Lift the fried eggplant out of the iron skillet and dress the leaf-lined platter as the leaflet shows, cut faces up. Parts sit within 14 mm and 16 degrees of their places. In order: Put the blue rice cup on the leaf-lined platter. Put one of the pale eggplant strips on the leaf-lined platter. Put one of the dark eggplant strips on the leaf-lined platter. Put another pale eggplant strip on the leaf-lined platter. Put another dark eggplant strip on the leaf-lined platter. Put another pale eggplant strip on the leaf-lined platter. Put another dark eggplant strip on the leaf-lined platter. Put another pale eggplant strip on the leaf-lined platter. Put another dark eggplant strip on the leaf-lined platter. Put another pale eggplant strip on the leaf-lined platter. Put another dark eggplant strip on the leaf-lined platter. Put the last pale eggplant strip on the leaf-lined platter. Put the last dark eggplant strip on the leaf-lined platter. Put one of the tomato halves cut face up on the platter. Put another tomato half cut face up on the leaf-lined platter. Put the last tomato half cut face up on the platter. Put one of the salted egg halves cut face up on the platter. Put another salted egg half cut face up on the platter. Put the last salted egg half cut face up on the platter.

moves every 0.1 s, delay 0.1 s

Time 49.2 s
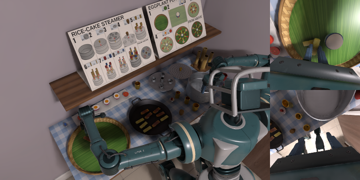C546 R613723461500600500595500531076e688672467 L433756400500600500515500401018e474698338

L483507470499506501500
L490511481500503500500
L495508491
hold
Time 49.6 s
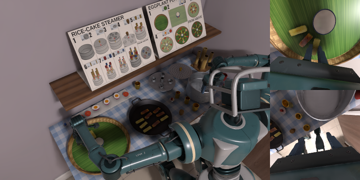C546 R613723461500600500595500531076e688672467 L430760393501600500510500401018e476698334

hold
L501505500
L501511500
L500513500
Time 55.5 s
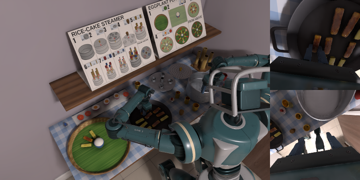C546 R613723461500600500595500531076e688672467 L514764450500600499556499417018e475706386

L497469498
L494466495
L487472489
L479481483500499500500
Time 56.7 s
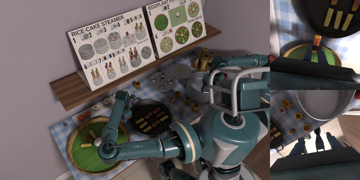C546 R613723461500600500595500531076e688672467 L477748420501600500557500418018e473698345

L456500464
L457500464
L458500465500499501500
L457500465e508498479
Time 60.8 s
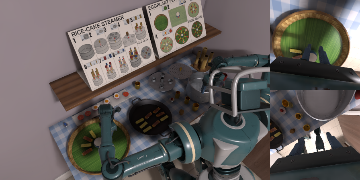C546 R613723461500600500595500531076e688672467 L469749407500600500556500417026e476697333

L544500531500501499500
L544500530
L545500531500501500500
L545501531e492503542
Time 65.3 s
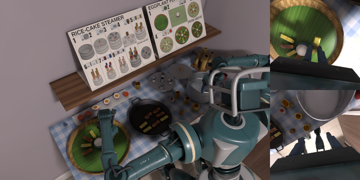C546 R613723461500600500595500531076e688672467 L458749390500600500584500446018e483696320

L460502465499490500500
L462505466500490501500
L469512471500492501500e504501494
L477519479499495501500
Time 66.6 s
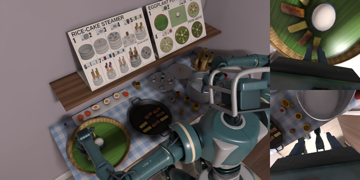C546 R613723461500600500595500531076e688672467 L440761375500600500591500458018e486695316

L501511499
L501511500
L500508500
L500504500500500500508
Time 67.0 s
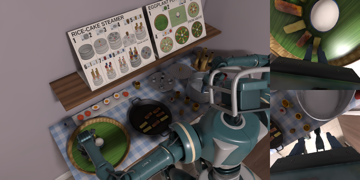C546 R613723461500600500595500531076e688672467 L441765375500600500591500459018e485694316

hold
hold
hold
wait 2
L500490500
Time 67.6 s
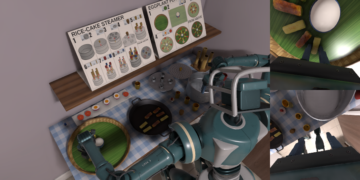C546 R613723461500600500595500531076e688672467 L441765374500600499591500458026e485694316

L503481501500500500503
L514479504501501500500e505502493
L526484507500502500500
L539491513500504500500
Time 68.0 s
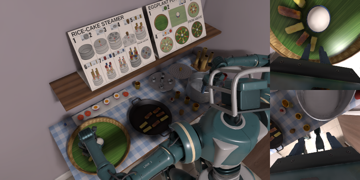C546 R613723461500600500595500531076e688672467 L447758376500600500590500457029e487695313

L548497519500505499500
L549500526500505499500
L547500532500506499500e490504513
L544500538500506499500e484507521
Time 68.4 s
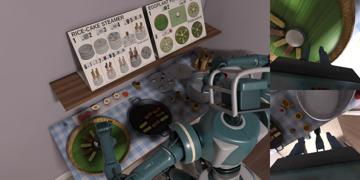C546 R613723461500600500595500531076e688672467 L469757388500600500586500449029e487694314

L540500540500506499500
L539500541500506500500
L540500542501506500500
L540500541501505499500
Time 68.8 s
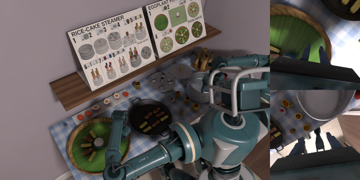C546 R613723461500600500595500531076e688672467 L487757406500600500581500442029e478697329

L539500541500505499500
L539500541500506500500
L539500542500506500500
L539500542500506499500e494506560
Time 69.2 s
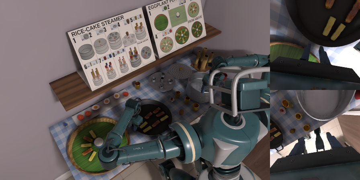C546 R613723461500600500595500531076e688672467 L504757424500600499576500435029e471701353

L539501541500506499500e499502560
L538501540501506500500e504504557
L535502537501505500500e509505554
L527506528500504500500
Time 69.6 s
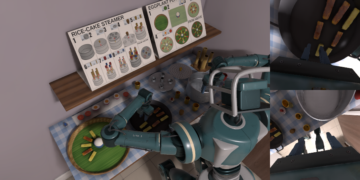C546 R613723461500600500595500531076e688672467 L518757438500600500571500430029e473702378

L518508519
L509505509
hold
L500501500
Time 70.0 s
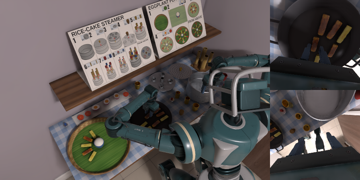C546 R613723461500600500595500531076e688672467 L523759444500600499570500428029e475704386

hold
hold
hold
L499505500
L498510500
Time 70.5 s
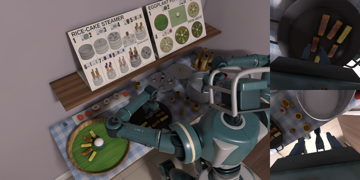C546 R613723461500600500595500531076e688672467 L523760444500600500570500428029e475704385

L498512499
L499511500500500500497
L500508500
L500504500500500500497
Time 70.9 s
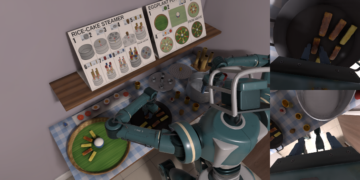C546 R613723461500600500595500531076e688672467 L522765444500600499570500428026e475706385

hold
L500500500500500500497
hold
L500499500500500500497
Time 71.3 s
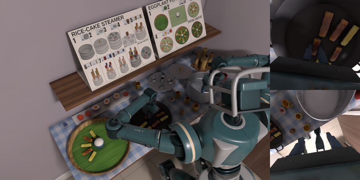C546 R613723461500600500595500531076e688672467 L522765443500600499570500428020e475706385

hold
L500500500501500500497
hold
L500500500500500500497
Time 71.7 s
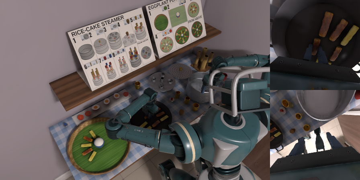C546 R613723461500600500595500531076e688672467 L522765443500600500570500428019e475706385

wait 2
L500491500
L499482499500499500500
L493479492500498500500
L484482484500496500500
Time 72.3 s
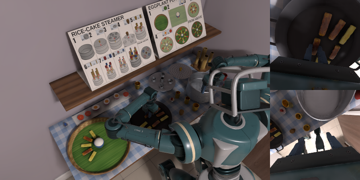C546 R613723461500600500595500531076e688672467 L521759442500600500571500429018e474704383

L474489475500491500500
L467494467500488500500
L463498463499486500500
L462500463499486500500
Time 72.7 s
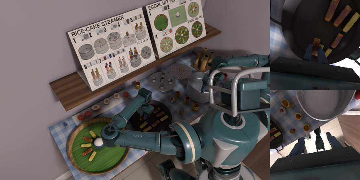C546 R613723461500600500595500531076e688672467 L508756429500600500581500442018e471701363

L462500463500486500500
L463500463500486500500
L462500463500486500500
L462500463499486500500
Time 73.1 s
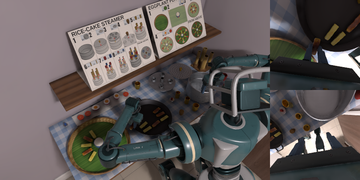C546 R613723461500600500595500531076e688672467 L493756415500600500591500458018e474699340

L462500463499486500500
L462500463500486500500
L463500463500486500500e517497464
L462500462500486501500
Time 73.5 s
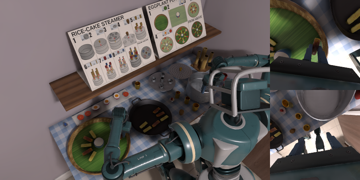C546 R613723461500600500595500531076e688672467 L477756399501600500597500478018e481696323

L463500463500486501500
L463500463499486500500
L464501465499487500500
L466504467500488501500
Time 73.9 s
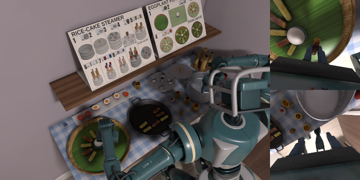C546 R613723461500600500595500531076e688672467 L461756384501600500600499499018e488694313

L475508475500491501500e508501490
L484511484500495500500
L493508493
hold
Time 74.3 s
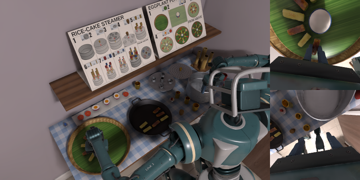C546 R613723461500600500595500531076e688673467 L451759374501600500600499510018e490694310

L500500500
hold
L500501499
L501505498
L502509496
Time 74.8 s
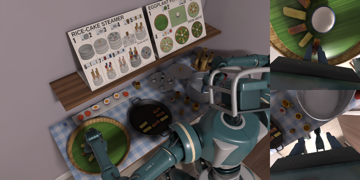C546 R613723461500600500595500531076e688672467 L451761374500600500600500510018e490694310

L501512497
L500512499
L500508500
L500503501500500500508
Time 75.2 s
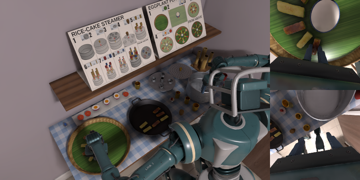C546 R613723461500600500595500531076e688672467 L452765373500600500600500510019e490694310

hold
hold
hold
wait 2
L500491500
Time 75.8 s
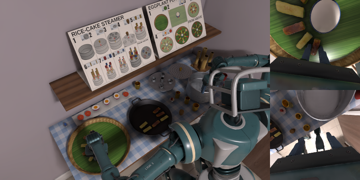C546 R613723461500600500595500531076e688672467 L452765373501600500600499510026e490694311

L502483501
L511481507500502500500
L521485515500505500500
L532490523500510500500e497502503
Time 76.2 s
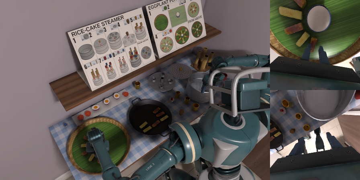C546 R613723461500600500595500531076e688672467 L456758376500600500600500506026e490693310

L541496528500513500500e493506508
L545499531500515500500
L546500532500515500500
L545500531500515499500
